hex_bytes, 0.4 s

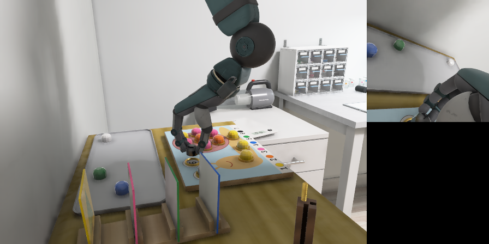R 9 231 552, -2 100 1, -85 -2 53, 19, tips 15 30 124, 21 65 125, 3 64 125. Camera 1085, -1 30 95, 100 4 0

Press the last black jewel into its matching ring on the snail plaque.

8017F5883800800800F46800800800800800800800800800
